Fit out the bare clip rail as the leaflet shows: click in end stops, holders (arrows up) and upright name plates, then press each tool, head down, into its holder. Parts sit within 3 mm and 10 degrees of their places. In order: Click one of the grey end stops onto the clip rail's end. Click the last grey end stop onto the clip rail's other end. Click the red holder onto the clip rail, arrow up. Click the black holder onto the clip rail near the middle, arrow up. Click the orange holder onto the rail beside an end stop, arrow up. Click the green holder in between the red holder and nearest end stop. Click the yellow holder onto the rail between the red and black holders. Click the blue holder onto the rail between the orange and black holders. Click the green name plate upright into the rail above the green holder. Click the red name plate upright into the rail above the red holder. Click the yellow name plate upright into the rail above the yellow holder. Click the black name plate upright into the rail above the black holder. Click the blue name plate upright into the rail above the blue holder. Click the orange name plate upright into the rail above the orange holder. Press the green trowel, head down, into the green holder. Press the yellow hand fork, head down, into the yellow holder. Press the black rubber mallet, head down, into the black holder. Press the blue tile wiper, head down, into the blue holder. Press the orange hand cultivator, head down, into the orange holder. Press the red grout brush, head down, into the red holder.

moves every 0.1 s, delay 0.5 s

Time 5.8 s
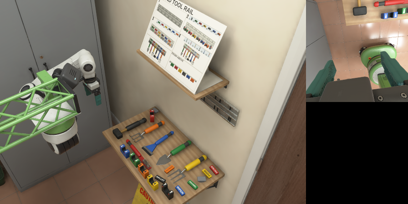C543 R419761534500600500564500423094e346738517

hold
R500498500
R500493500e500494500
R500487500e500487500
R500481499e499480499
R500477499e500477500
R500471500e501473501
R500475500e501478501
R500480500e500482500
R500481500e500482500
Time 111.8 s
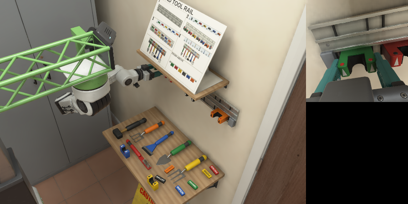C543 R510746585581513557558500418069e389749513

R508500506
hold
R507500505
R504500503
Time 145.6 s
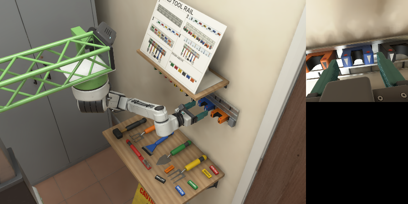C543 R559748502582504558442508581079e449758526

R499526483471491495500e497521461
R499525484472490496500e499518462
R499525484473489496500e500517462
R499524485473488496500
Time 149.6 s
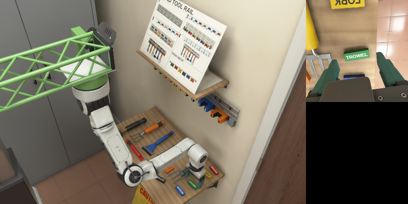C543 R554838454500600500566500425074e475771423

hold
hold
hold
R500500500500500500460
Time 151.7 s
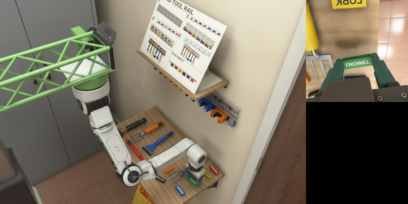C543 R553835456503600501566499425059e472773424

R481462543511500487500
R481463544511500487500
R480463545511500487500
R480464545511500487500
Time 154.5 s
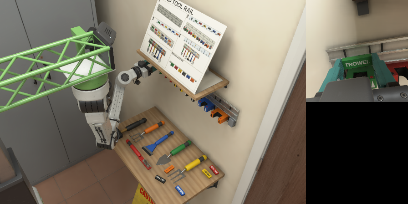C543 R508731584579491560561500420059e440783483

R511497503500501501500
R510497505500501501500
R507498504
R505501501
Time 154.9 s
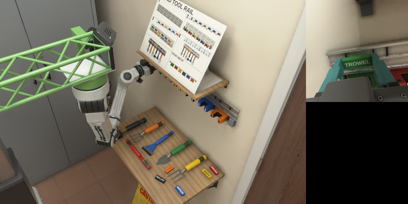C543 R510731587579489561561499421059e440782485

R504504498
R504503498497502504500
R504501499495504507500
R504501501495504507500
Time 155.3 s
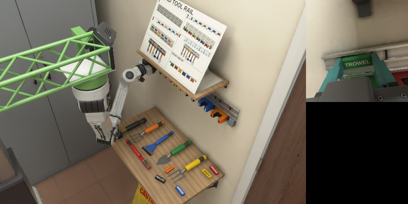C543 R513730588579490560560500420059e440781488

R503500501496502505500
hold
hold
R502501499
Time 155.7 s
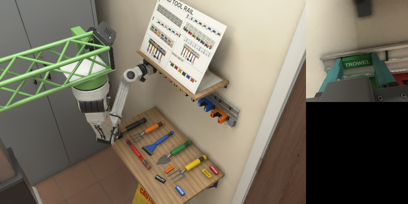C543 R514731588580491560560500420059e441781489

hold
hold
R504501501
R506500503
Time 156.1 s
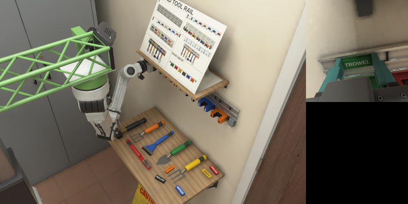C543 R515730589582501558558500418059e440779494

R508500504
R510500505
hold
R509501504
R506501502
R503501500
hold
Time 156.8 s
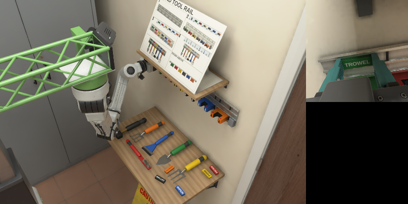C543 R515730589582501558558500418059e440779495

hold
R500500500500500500500
hold
hold
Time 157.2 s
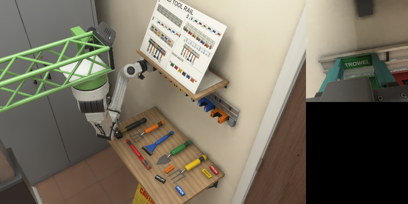C543 R515730589582501558558500418059e440779494

hold
R500500500500500500515
hold
hold
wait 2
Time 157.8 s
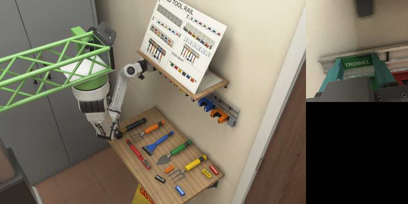C543 R515730589582500557557500418059e440779494

hold
R500499499
R494501492500501501500
R487503484499501503500
R484509471497500505500
R487517459496500507500
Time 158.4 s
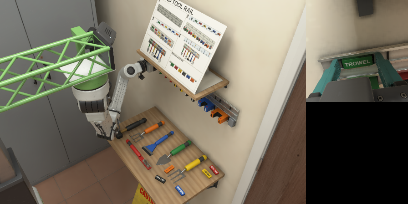C543 R515731589582501558558500418074e440779494

R494524453495501508500
R502527452494501509500
R508529453493501509500
R512530453494501509500
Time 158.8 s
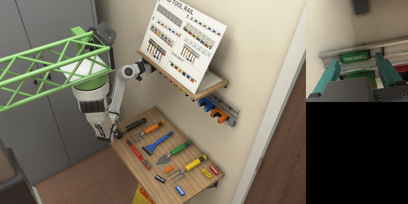C543 R512731585582503557557501418074e439780492

R515531455494501510500
R517532456493500510500
R518532457493500510500
R518532457493501510500
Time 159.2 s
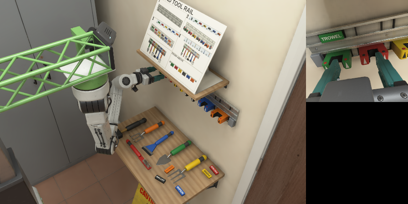C543 R510742565581517556557501418074e440785475

R519532458493501510500e505495464
R521532458493501511500e504494467
R522532459493501511500e502494472
R523532459493501511500
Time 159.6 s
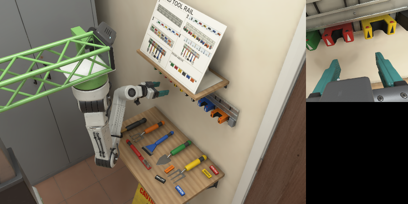C543 R517757544577535553556502417074e443786452

R523532460493501510500
R524532462493501510500
R525533462493501511500e502498493
R526533463493501511500e505499497
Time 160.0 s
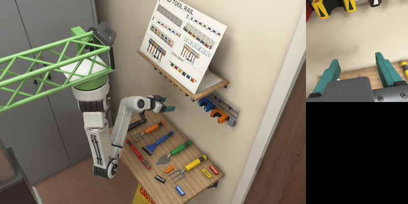C543 R524768529572549549555502417074e444784441

R526533463493501510500
R527533464493501510500
R529533466493501510500
R530532467493501510500e513505526
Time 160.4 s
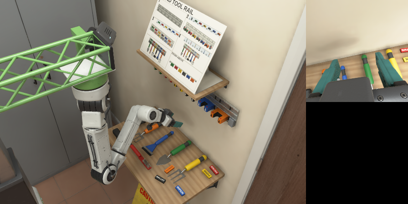C543 R533782512564564542554502416074e444782433

R528530471493501509500e516504527
R525528475494501508500e519501517
R524528477494501508500e529493488
R529529476494501508500e542484466
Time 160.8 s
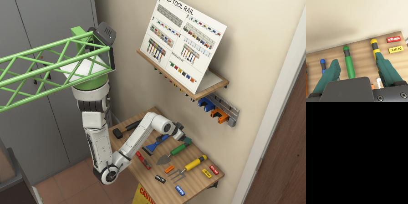C543 R545796496553577535552502415074e446782433

R536530476493501508500
R539532480493501508500
R541531486494501508500
R543530494494501507500
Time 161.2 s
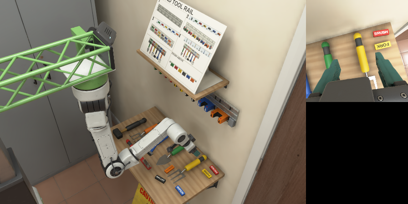C543 R556809485542586528551502414074e452783443

R541526502495501506500
R530519507496501504500
R518511506
R508504504
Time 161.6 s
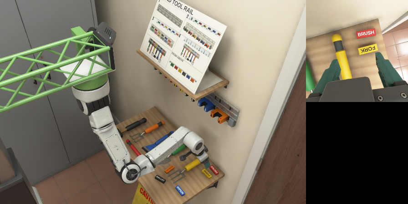C543 R570823475531593519550501414074e471775430

hold
R501499500500500500500
hold
hold
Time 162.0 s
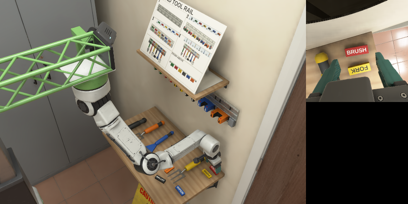C543 R584833476522597513549500413074e493764433

R502507502
R505514504
R506519505
R505519503499500499500
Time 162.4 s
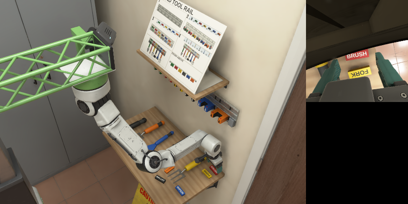C543 R586834476522597513549500413074e496763434

R503515502
R502509502
R501504501
hold
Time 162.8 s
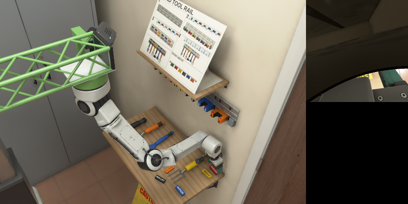C543 R587838477522597513549500413074e497762436

hold
hold
R500500500500500500460
R500500500500500500460
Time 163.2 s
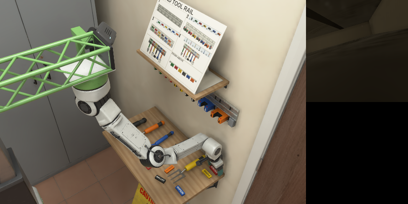C543 R588843478523597512549499413074e499762440

R500499500500500500460
hold
R500499500500500500460
R500500500500500500460
R500500500500500500490
R500500500500500500490
R499498500500500500490
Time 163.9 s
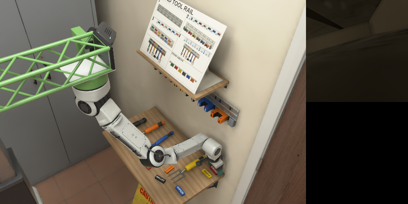C543 R588844478523597512549499413067e499762440

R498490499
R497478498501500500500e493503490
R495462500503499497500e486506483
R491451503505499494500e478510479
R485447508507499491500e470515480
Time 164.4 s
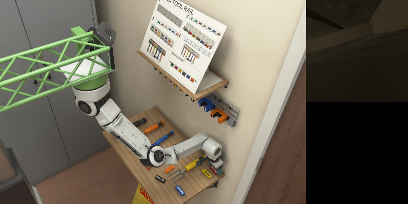C543 R588844478523597512549499413059e499762440

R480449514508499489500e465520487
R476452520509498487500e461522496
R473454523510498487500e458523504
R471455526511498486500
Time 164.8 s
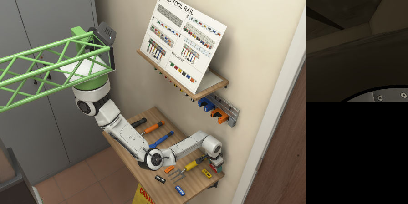C543 R587835478525596514549500413059e496763436

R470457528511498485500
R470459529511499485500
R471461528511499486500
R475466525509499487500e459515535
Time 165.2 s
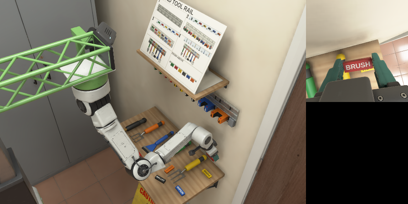C543 R579813483539589524551501414060e481771430

R480471522508499489500e474506509
R482475520507499490500e486499483
R478474522508498489500e488496472
R472468528510498487500e486496473
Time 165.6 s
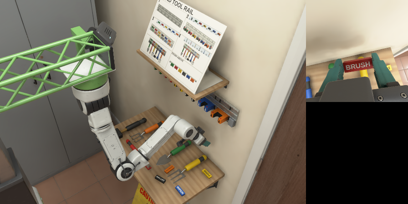C543 R567795494556574538553503415059e462781438

R468463532511498485500e485496478
R467462533511499484500e485497486
R467462534512499484500
R467462535512498484500
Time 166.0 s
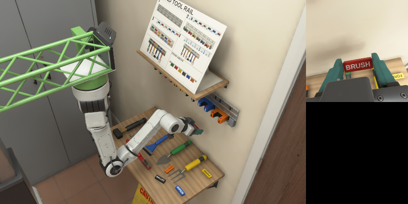C543 R559782504567559546554503416059e450784443

R468463535511498483500
R469463536511499483500
R470464538511499484500
R471464539511499485500
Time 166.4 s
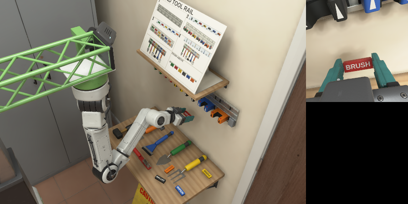C543 R546768516576536554557503418059e444782435

R473464541510499485500
R475465543510499485500
R482468545510499486500
R493471547509499486500
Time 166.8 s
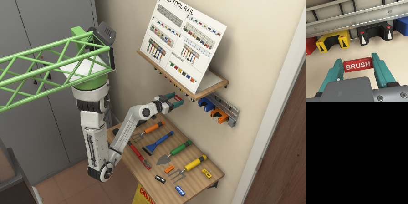C543 R533752531580509559559503419059e438783438

R504478541507499489500
R512489527504500493500
R513497514502500497500
hold
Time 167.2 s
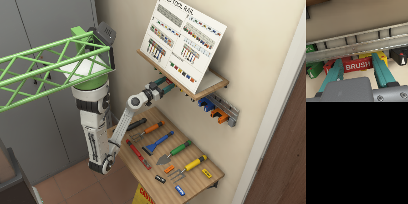C543 R521736551578480559560501420059e439786454

hold
hold
hold
R503500502
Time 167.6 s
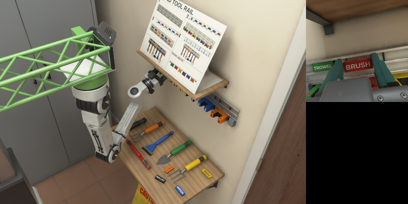C543 R523728565574465557560500420059e444785467

R506500505
R508500506
R507499504
R504501501
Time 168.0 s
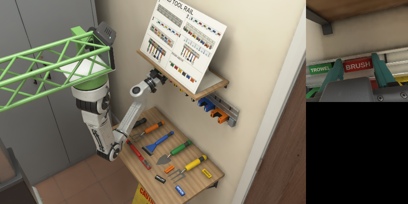C543 R524728566574464557561500420059e444785467

R503503498499500500500
R503502498497502503500
R503500500495504506500
R503500501495504507500
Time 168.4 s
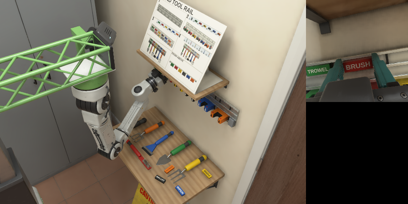C543 R526729568574464556561500420059e445785470

R503500502496502505500
hold
hold
hold
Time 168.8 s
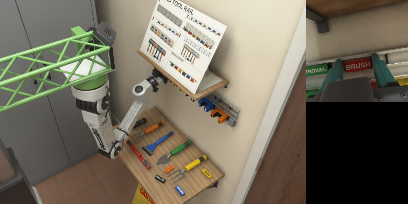C543 R527729568576468557560500420059e446785470

R501500499
hold
R502500500
R504500502
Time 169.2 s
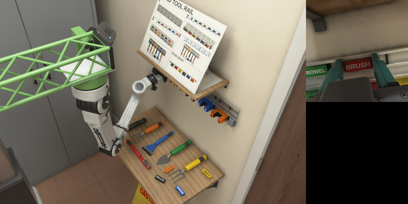C543 R528729569579475556558500418059e446784473

R505499504
R507499505
R507500505
R507500504
R505500503
R502500501
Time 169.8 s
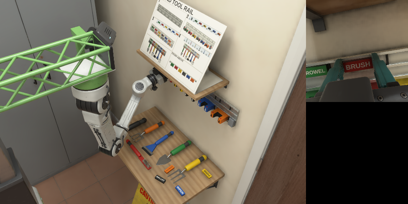C543 R528729569579475556558500418059e446784474

R501500500
R501500500
hold
R501500500
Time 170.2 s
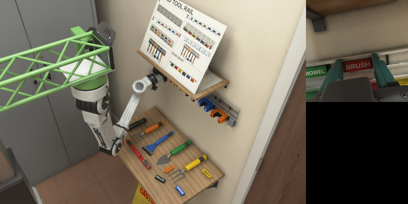C543 R528729569579475555557499418059e446784474

hold
R500500500500500500500
hold
hold
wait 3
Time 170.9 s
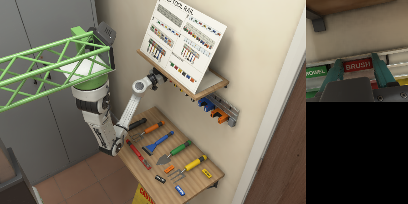C543 R528729569579475555557499418059e446784474

hold
hold
R500500500500500500515
hold
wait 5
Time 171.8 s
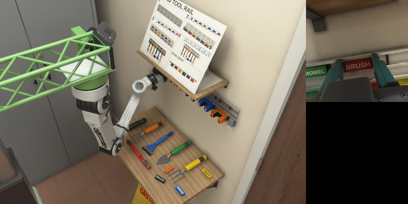C543 R528729569579474555557499418060e446784474

R493499495
R483499487
R477504476502499505500
R476510466506497512500
R485518461510496518500
